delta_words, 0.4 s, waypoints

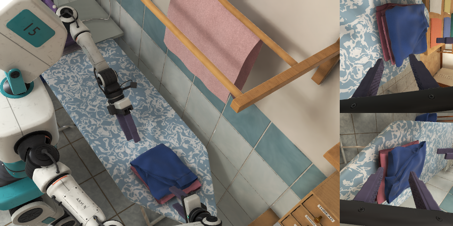R 197 1242 533, -32 68 66, -30 -73 62, 58. L 30 1242 774, 44 69 -58, 42 -73 -54, 58. Base. Camera 1361, 12 80 59, 99 -14 0

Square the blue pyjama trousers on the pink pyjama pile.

R right 15 up 28 tipnear 4 tipright 2 open 3 L right 4 up 28 away 33 tipaway 3 tipleft 3 B500500500
